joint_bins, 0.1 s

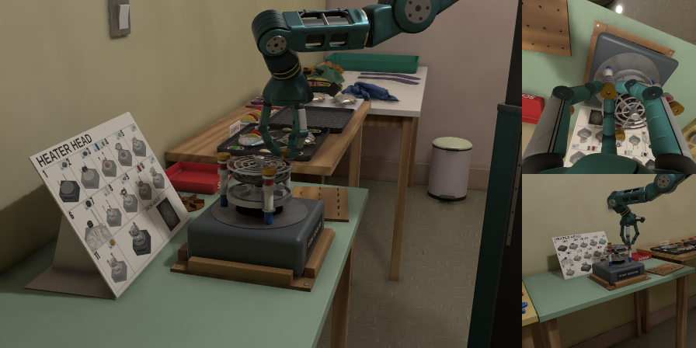R joints 33 50 38 -32 -114 -54, 467 -318 205, 0 0 -100, 97 26 0, 22, tips 0 -20 152, 17 10 152, -16 9 153. Torso joints 839. Base. Camera 1352 446 517, -69 -65 -30, -69 73 1

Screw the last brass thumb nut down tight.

127 120 144 120 135 103 41 128 127 128 128 128 128 128 128 128 128 128 128 128
